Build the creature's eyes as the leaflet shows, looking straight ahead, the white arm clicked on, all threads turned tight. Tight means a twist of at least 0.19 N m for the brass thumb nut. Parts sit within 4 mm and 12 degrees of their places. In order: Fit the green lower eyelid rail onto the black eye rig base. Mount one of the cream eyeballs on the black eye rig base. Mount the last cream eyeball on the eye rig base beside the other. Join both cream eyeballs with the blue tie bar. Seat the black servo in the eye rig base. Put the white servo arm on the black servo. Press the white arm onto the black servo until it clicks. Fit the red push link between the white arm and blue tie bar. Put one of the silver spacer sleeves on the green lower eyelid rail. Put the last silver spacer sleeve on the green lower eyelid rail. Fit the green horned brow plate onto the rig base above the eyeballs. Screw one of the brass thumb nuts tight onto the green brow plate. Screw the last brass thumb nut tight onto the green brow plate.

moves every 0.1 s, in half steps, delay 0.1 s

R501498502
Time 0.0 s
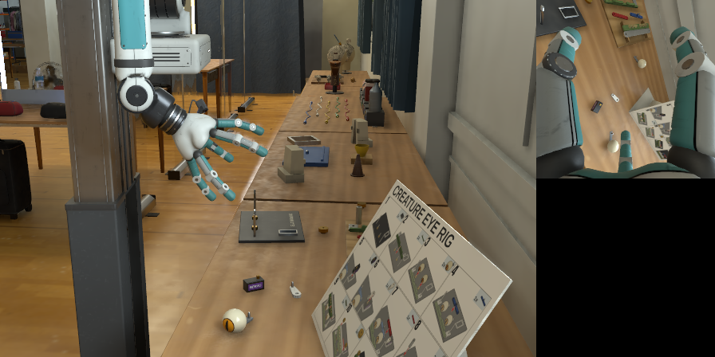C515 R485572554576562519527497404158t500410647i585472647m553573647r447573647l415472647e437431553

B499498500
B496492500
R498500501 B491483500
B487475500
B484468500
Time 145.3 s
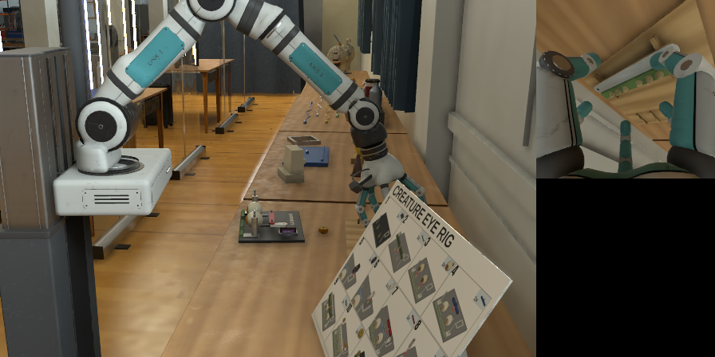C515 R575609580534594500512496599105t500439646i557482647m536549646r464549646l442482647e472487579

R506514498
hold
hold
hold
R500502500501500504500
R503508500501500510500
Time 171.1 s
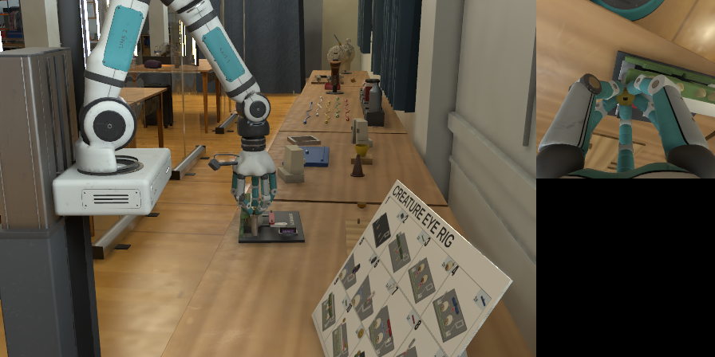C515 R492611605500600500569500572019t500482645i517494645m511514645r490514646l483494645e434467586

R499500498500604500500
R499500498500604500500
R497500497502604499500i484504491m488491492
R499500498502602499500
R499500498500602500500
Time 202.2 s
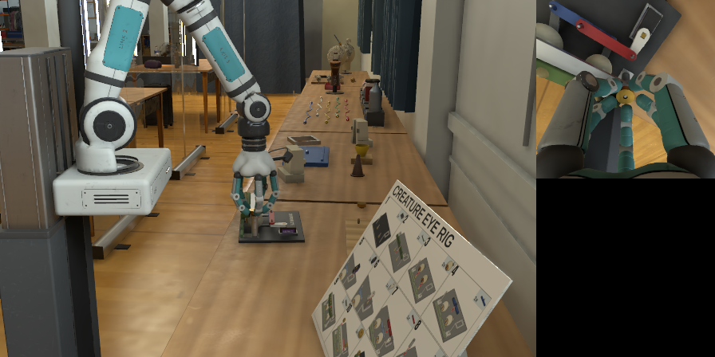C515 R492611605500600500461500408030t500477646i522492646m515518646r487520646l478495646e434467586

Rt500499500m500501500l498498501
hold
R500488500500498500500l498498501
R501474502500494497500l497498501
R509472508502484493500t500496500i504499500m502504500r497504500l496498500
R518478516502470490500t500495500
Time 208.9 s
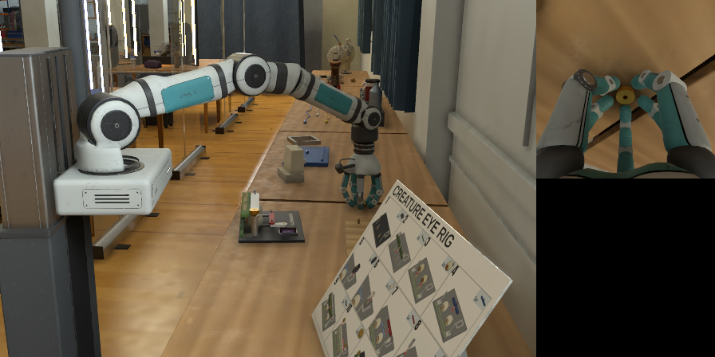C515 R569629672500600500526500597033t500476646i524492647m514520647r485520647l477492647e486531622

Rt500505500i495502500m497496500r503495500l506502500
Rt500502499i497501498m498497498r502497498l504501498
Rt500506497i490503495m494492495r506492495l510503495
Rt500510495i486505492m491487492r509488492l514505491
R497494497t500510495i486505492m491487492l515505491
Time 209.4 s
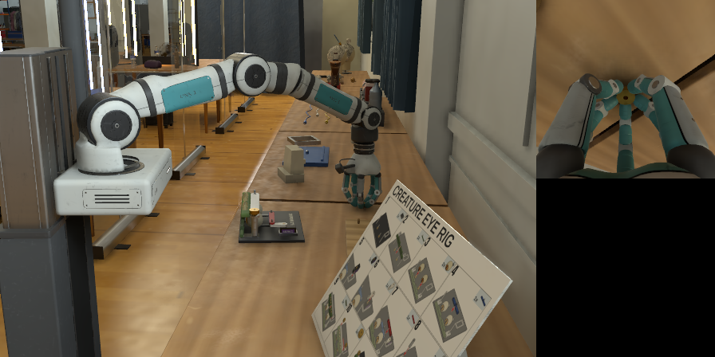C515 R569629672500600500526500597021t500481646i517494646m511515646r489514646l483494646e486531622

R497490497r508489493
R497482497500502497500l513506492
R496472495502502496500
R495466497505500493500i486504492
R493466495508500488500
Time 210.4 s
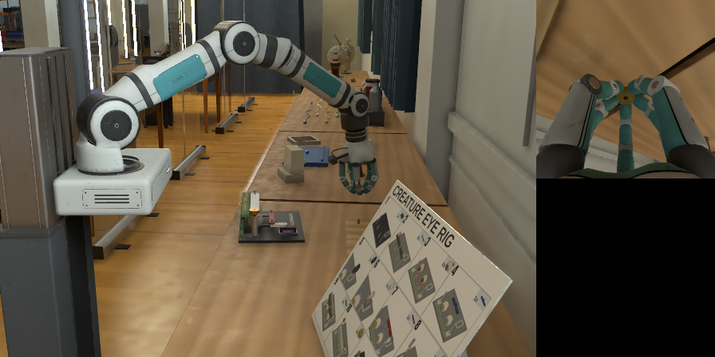C515 R567618670513599508526489596020t500482645i517494646m511515646r490514646l484494646e480512618

hold
hold
R497498497
hold
R493494495502496499500
R485488494500488497500
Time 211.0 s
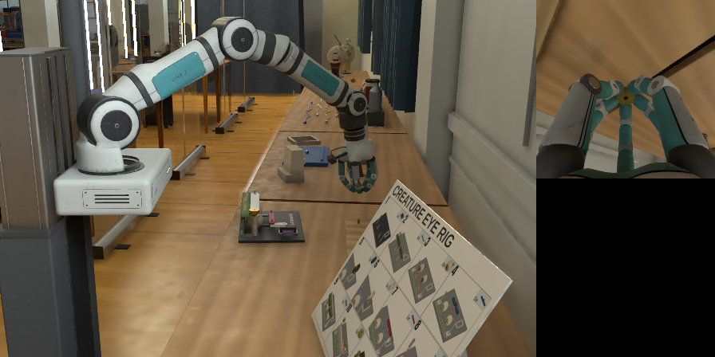C515 R567617670515599509525488596020t500482645i517494646m511515646r490514645l484494646e479510618

R472478492499478493500
R459472488498466488500
R445466484498456486500
R432460481496446483500
R425458479493438482500
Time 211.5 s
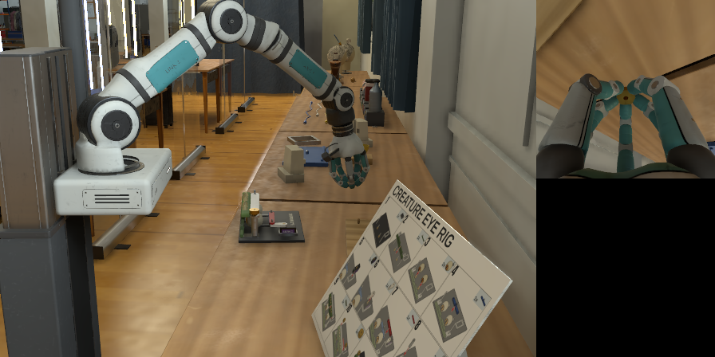C515 R559611668520597513499487599020t500482645i517494646m511515646r490514645l484494646e471497614

R421462477490436482500
R420470476489436483500m491485490r507487491
R418476477486434483500
R420482478484434484500
R418488477484434487500
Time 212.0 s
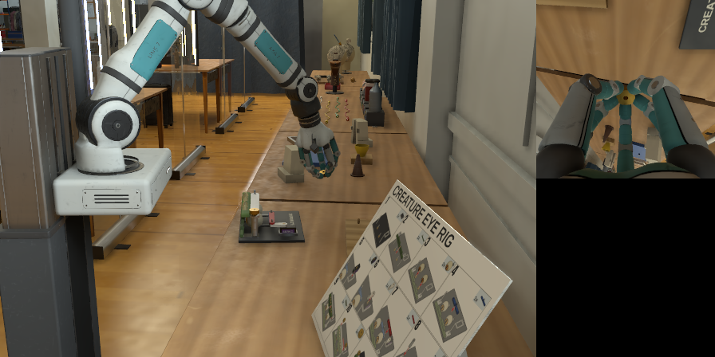C515 R537602662528594518441502581019t500482645i517494646m511515646r490514645l484494646e454479606

R418494477481434490500
R420498478479434494500r508488493l514507492
R424498480479436497500
R428498479477438501500
R431498479475442505500
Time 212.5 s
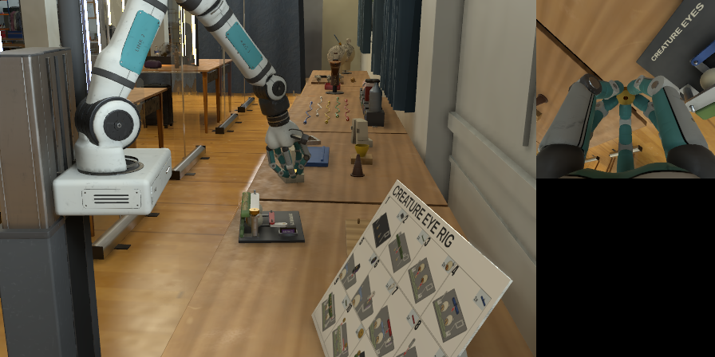C515 R516601657524595518406519529020t500482645i517494646m511515646r490514645l484494646e441472600

R436498483476446509500
R440496485477448514500
R446498485480452517500
R452500486484458516500
R460506489487464513500
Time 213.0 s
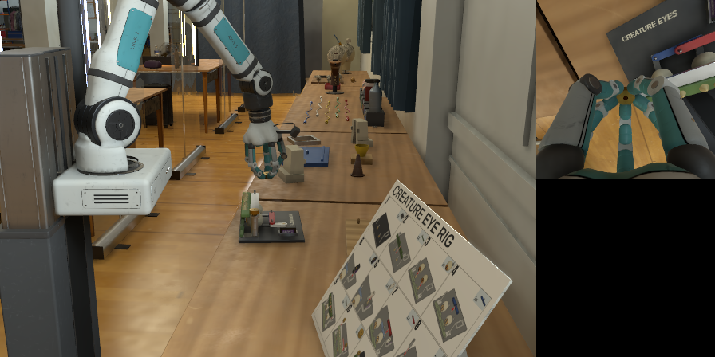C515 R498601652509599506404510475020t500482645i517494646m511515646r490514646l484494646e436470599

R470514492491474510500
R483520496495486507500
R493518495497494503500
R497508497
hold
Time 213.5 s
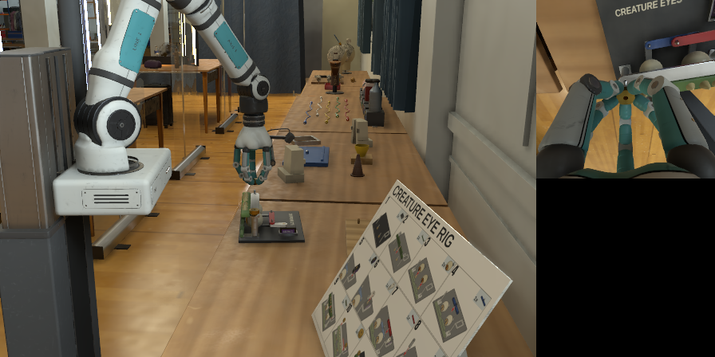C515 R491605650500600499411500454020t500482645i517494646m511515646r490514646l483494646e438471602

hold
R499506498502500499500
R500512500
R499512498
R499508498
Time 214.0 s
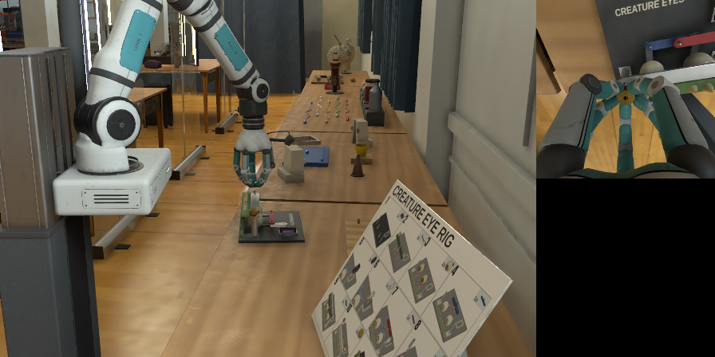C515 R491607650501600499411500454020t500482645i517494646m511515646r490514646l483494646e438471602

R499506498
R499506498
R499506498
R497506497
R497506497
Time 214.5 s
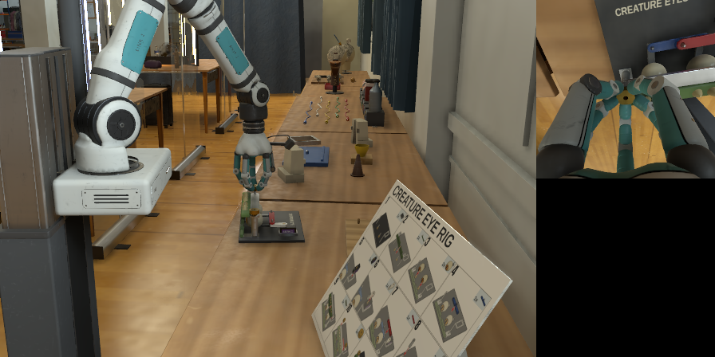C515 R491610651501600499411500454020t500482645i517494646m511515646r490514646l483494646e440472604

R499504498
R499502498
R499500498
hold
hold
R499500498503546500500
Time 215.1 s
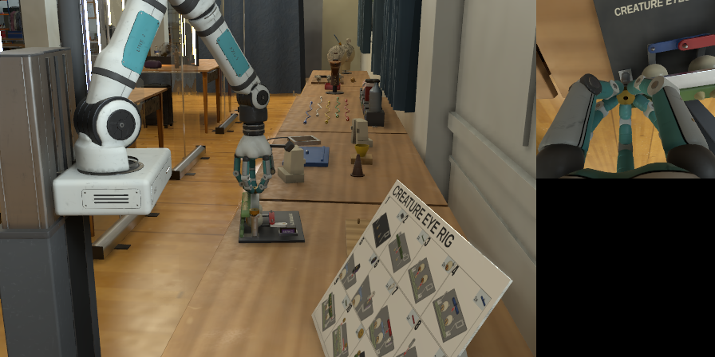C515 R491611650501600499411500454020t500482645i517494646m511515646r490514646l484494646e440473604

R500500497503592500500
R500500497501604502500
R499500498501604502500
R499500498500604500500
R499500498500604500500
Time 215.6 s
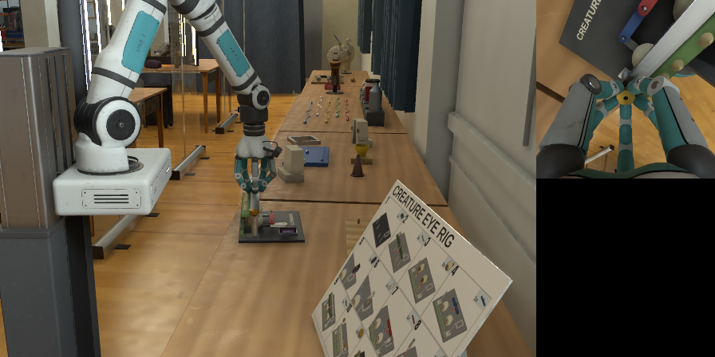C515 R491611650500600501406500535020t500482645i517494646m511515646r490514646l484495646e441473604

R499500498500604500500r507487492l514506492
R497500497501604502500
R497500497501602502500
R499500498500602500500
R499500498500602500500
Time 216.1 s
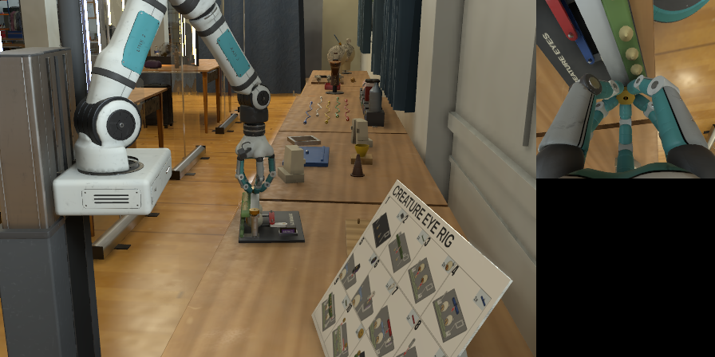C515 R491611650500600501477499597020t500482645i517494646m511515646r490514646l483494646e441473604

R497500497500604500500
R499500498501604502500
R499500498501602502500
R499500498500602500500
R499500498500602500500
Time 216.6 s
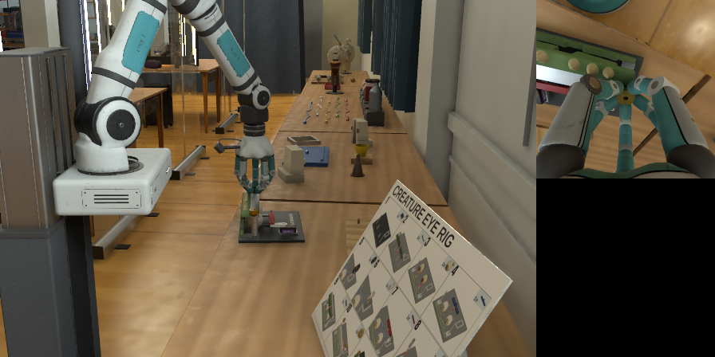C515 R491611650500600500568500573020t500482645i517494646m511515646r490514646l484494646e441473604

R499500498500604500500
R499500498500604500500
R499500498500602500500
R499500498502602499500r506487492l515505492
R499500498502604499500
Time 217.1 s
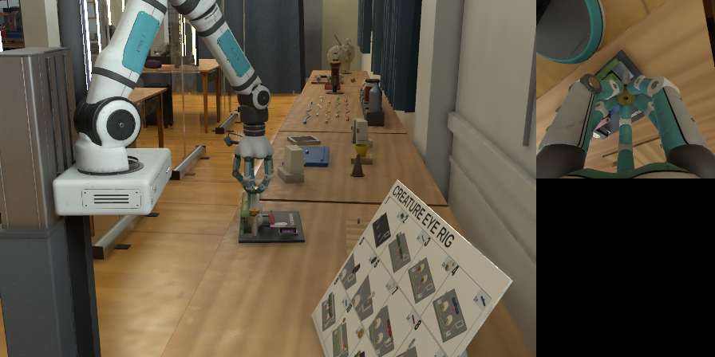C515 R491611650500600500599500484020t500482645i517494646m511515646r490514646l484494646e441473604

R499500498501604502500
R499500498501602502500
R499500498500602500500
R499500498500604500500
R499500498500604500500
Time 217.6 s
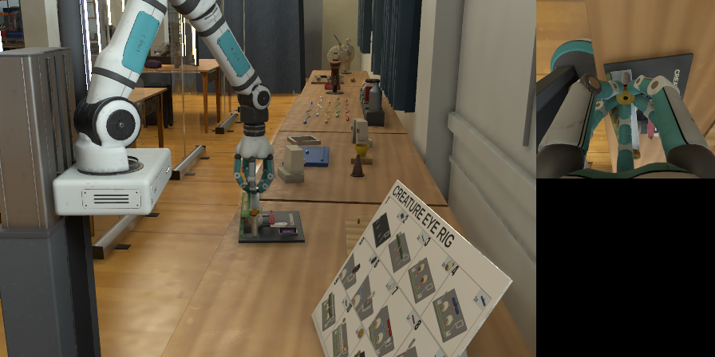C515 R491611650500600500541500409019t500482645i517494646m511515645r489513646l484494646e441473604

R499500498500602500500
R499500498500602500500
R499500498500602500500
R499500498500572500500
R499500498500530500500i486504492m492487492r506489493l513506492
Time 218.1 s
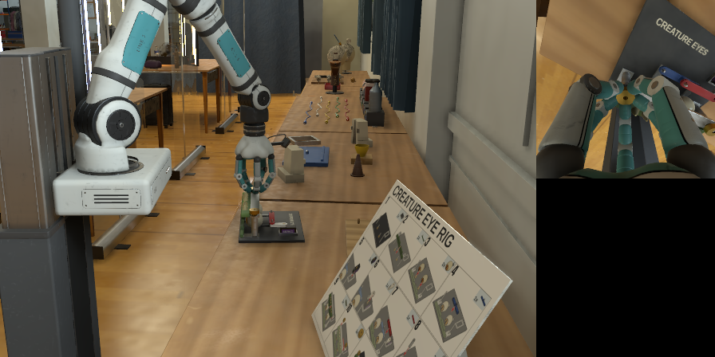C515 R491611650500600500450500413019t500482645i517494646m511515645r489513646l484494646e441473604

Rt500505498i493502497m496494497r503495498l506503497
R499498498499494498500t500499500i500500501m500500501r500500501l500500501
R499498498500462497500i501500500m501500500r499500500l499500500
R499498498502424499500m501500499r500500499
R499498498500402500500t500499500i500499499m501500499r500501499l499500499
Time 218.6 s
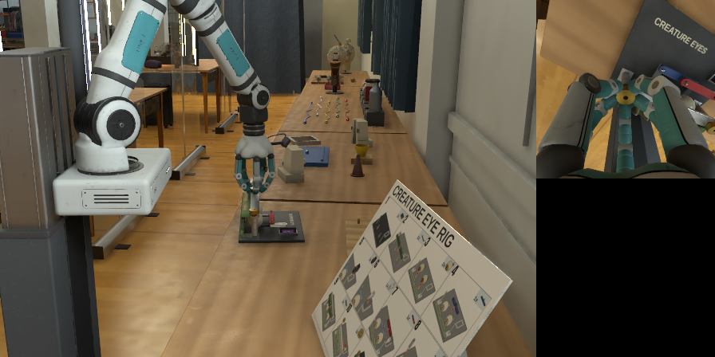C515 R491611650500600500461500408023t500480646i519494647m511516647r488514646l482493647e440473604

R499498498500396500500t500498499i501499499m501501499r499502499l498500499
R499498498500396500500t500497500i503498500m502503500r498503500l497500500
R500498497500396500500t500498500i503498499m501502500r498503500
R499498498500396500500l498499500
R499498498500396500500t500499500i502499500m501501500r499502500l497499500
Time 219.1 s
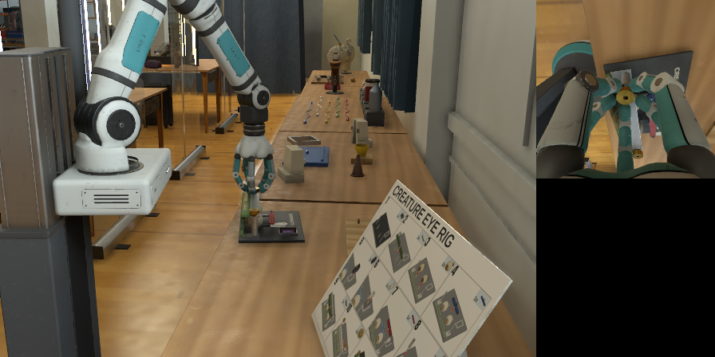C515 R491611650500600500556500417029t500478646i521493646m513518646r486517646l479493646e441473604

R499498498500396500500t500498501m501502501r500502501
R499500498500398500500i501500501r500502501l498500500
R499500498500398500500i501500501m501501501
R499498498500396500500
R499498498502396499500t500499500
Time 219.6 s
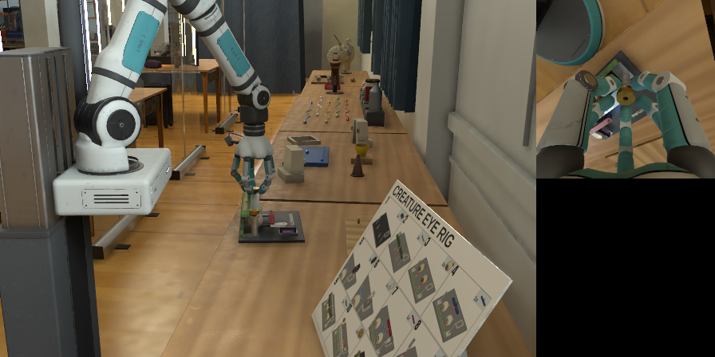C515 R491611650500600500600500500033t500476646i524492646m514520647r486520647l477492646e441473604

R499498498502396499500
R497498497500398500500
R497498497500398500500
R499500498500396500500
R499500498500396500500
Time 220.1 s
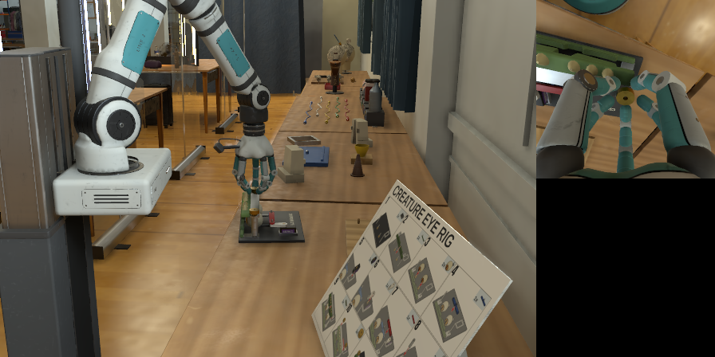C515 R491611650500600501555499584033t500475646i524492646m514520647r486520647l477492646e441473604

R499498498499396498500
R500498497499396498500
R499498498500398500500
R499498498500398500500
R499498498502396499500
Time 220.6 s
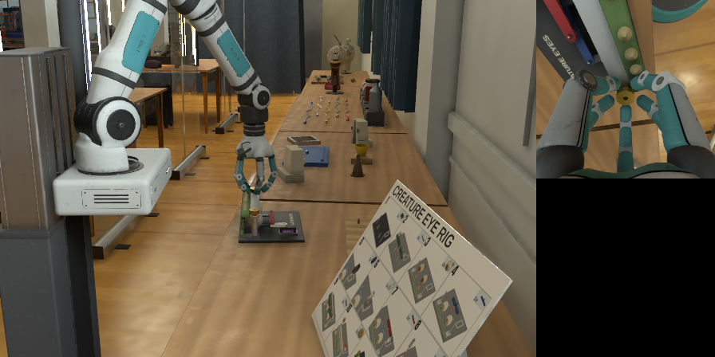C515 R491611650500600500460500592033t500475646i524492646m514520647r486520647l477492646e441473604

R499498498502396499500
R497500497500396500500
R499500498500396500500
R499500498500398500500
R500498497502398499500t500502500i498501500m499497500r502497500l502501500
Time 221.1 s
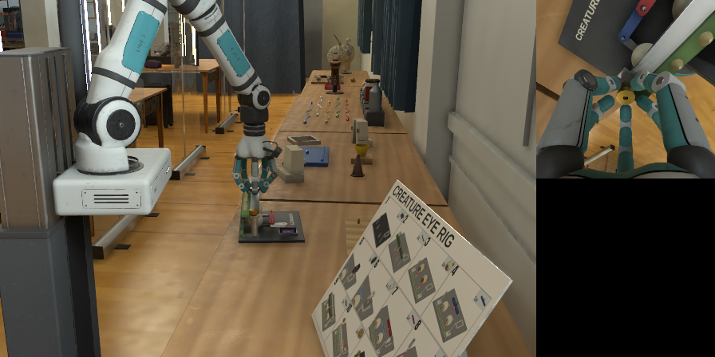C515 R491611650500600500401500517033t500475646i523492646m514520646r486520647l477492646e441473604

R499498498502396499500t500504500i496501500m498496500r503496500l504502500
R499500498499412498500t500504500m497496500r503496500
R499500498499454498500t500504500i495502500m497497500r502497500l504501500
Rt500501499i498501499m499498499r501498499l501500499
Rt500504498i494502496m496494496r504495496l506502497
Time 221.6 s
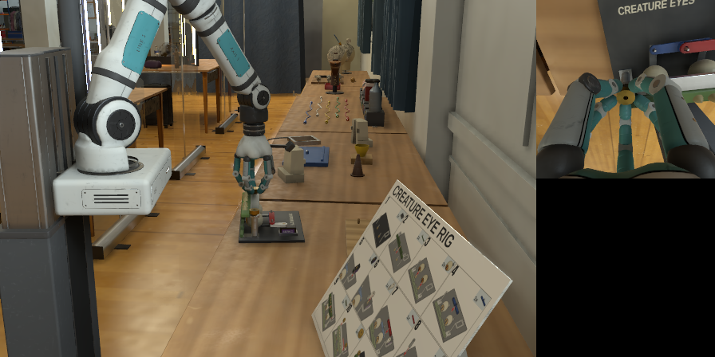C515 R491611650500600500414500449023t500480646i519494647m511516647r488515647l481494646e441473604

Rt500508495i488504492m492488492r508489492l512504493
Rt500511494i485505491m490486490r510487490l515505491
Rr509488492
R499496498500534500500
R499496498500578500500t500506497i491503495m494490494r506491495l509504495
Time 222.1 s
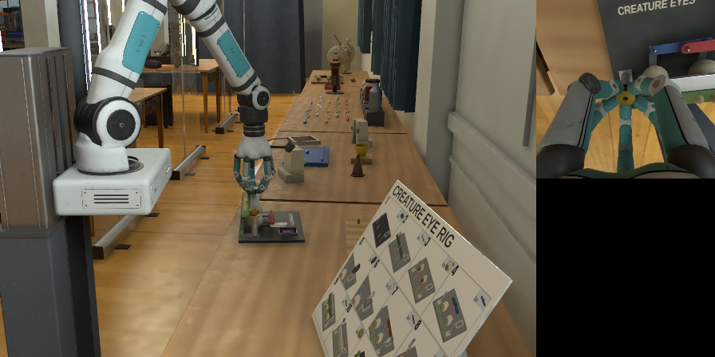C515 R491612650500600500412500453019t500482645i517494645m510515645r490514645l483494644e441473604

R500496497502600499500m495490495l508503496
R500496497502604499500t500507497i489504495m493489494r507490494l510504495
R499496498500604500500t500508496i487505493m492487492r508488492l513504493
R499498498501604502500t500509495m491487491r509487491l514504492
R500498497500604500500i486505492
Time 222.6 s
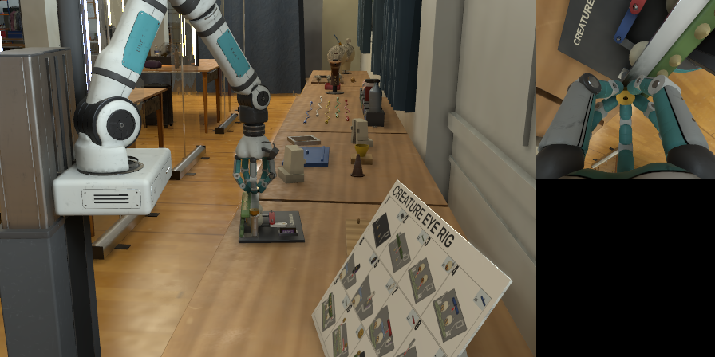C515 R491612651500600500410500544020t500481645i517494645m510515645r490514645l483494645e441473604

R499496496500604500500r508488492
R497498497500604500500
R497498497500604500500
R497496497500604500500
R497496497500604500500
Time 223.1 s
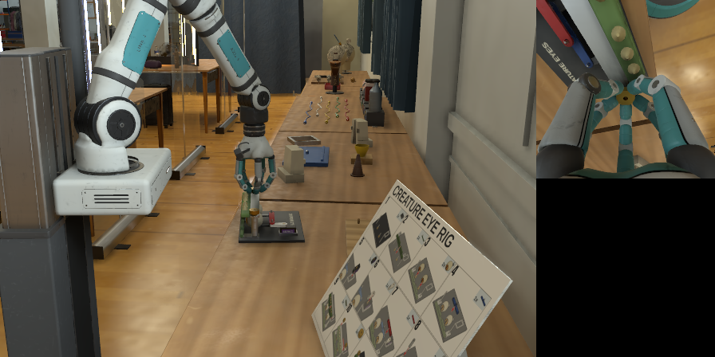C515 R491612650500600500488500599019t500482645i517494645m510515645r490514645l483494645e441473604

R497498497500602500500
R497496497500602500500
R497496497500604500500
R497498497500604500500
R497498497500604500500
